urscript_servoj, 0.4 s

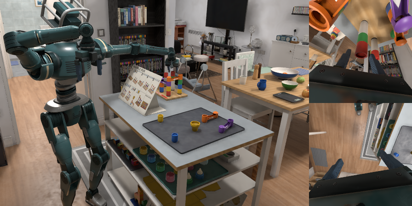R joints 130 39 -106 93 -59 98 -128, 443 -187 431, 0 0 -100, 0 100 0, 110. L joints 64 85 -76 37 70 -68 67, 233 874 190, -17 47 -86, -95 -32 1, 56. Torso joints 474. Base. Camera 1402 -973 779, -55 75 -38, 80 60 1
servoj([2.2667, 0.6830, -1.8561, 1.6308, -1.0335, 1.7130, -2.2318]) # right
rq_move(0) # right
servoj([1.1150, 1.4917, -1.3292, 0.6432, 1.2283, -1.1820, 1.1692]) # left
rq_move(125) # left
set_torso([0.474])
set_base([0.000, 0.000, 0.0000])

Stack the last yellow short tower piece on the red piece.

servoj([2.2663, 0.6821, -1.8561, 1.6297, -1.0334, 1.7130, -2.2321]) # right
servoj([1.1735, 1.5273, -1.2635, 0.9707, 1.1044, -1.3520, 1.3308]) # left
set_base([0.000, 0.000, -0.0001])
